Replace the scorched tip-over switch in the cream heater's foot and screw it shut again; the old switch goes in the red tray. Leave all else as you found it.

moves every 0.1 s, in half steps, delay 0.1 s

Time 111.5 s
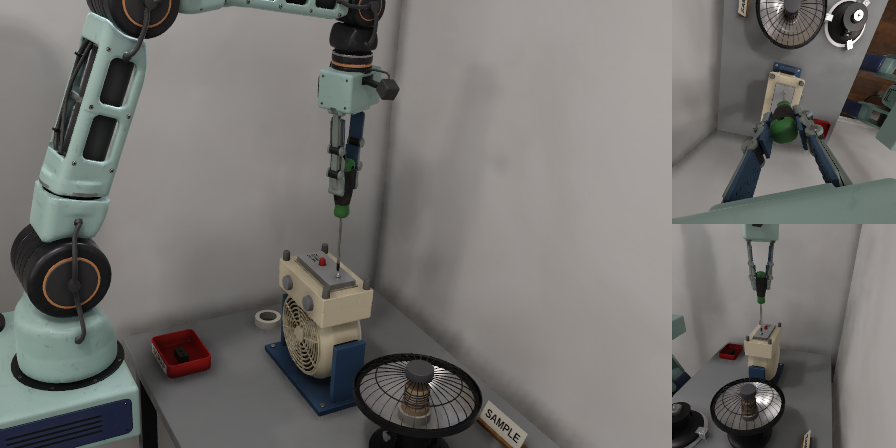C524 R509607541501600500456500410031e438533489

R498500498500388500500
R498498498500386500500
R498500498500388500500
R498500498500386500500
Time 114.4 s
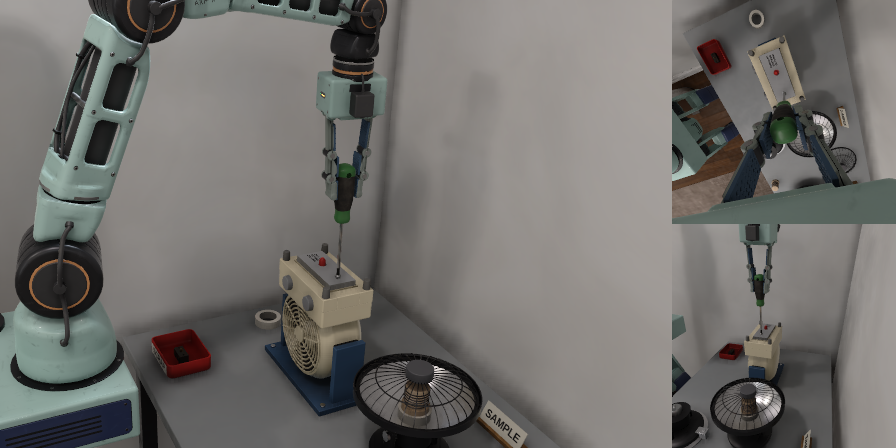C524 R509610540500600502592499540031e441533485

R498510502500614502500
R496508501500614502500
R498508502500614502500
R497508503500614502500
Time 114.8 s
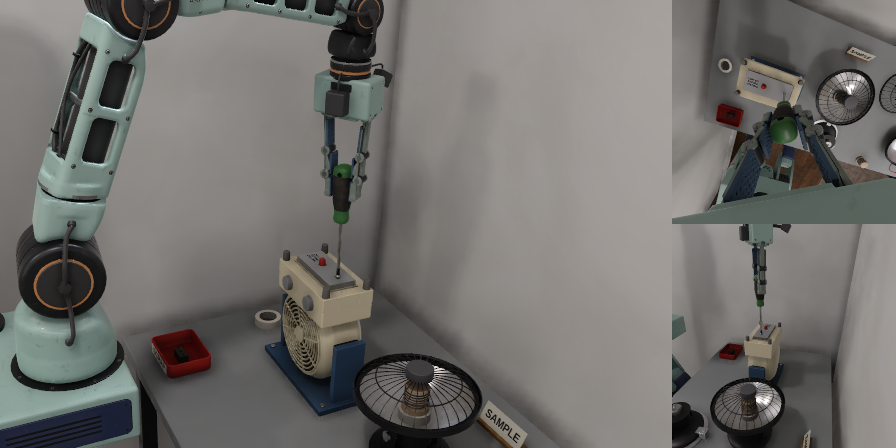C524 R509610540502600501584499445031e439533486

R497508503500614502500
R497508503500616502500
R500508502502614502500
R502508502502614502500
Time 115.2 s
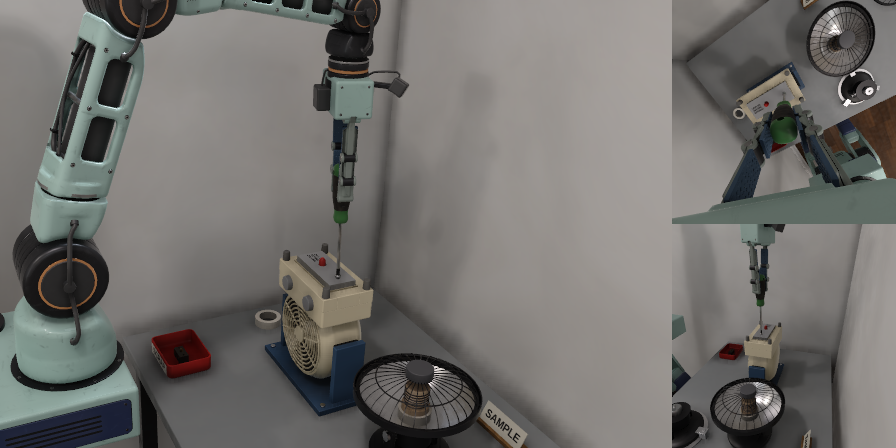C524 R509610541502600500512500401031e438533487

R501508504502614502500
R501508504500616502500
R501508504502616502500
R502508502502616502500
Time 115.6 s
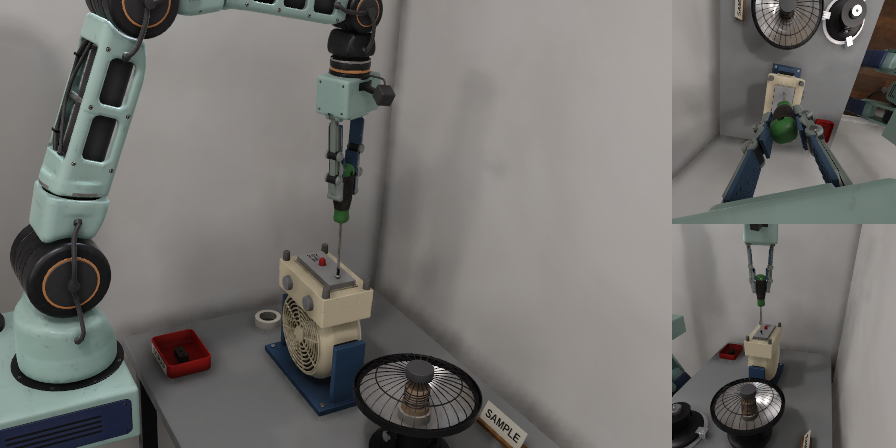C524 R509610541502600499433500426031e438533489

R502508502502616502500
R502508502500614500500
R502508500500614500500
R502506500502606500500
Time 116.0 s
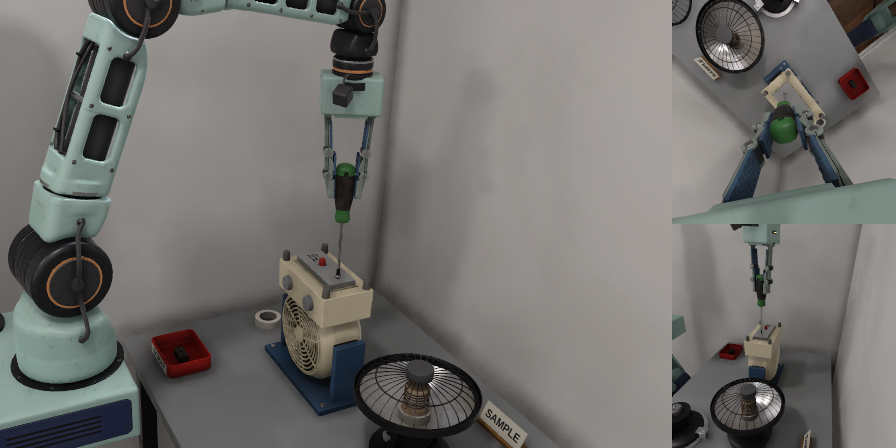C524 R510610542501600498400501503031e438534491

R502496500502568502500
R500484502500518500500
R498484502500456500500
R498492500500410500500
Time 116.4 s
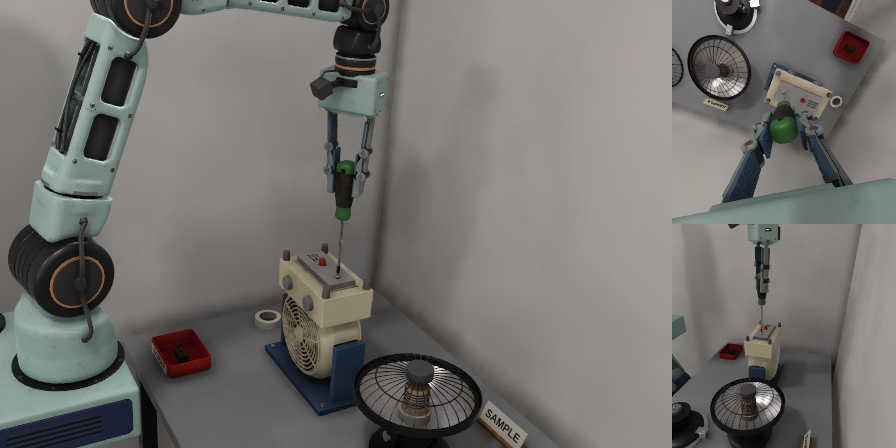C524 R510608542500600499406500535031e438534492

R498500500500392500500
R496500501500388500500
R496498499500386500500
R498500500500386500500
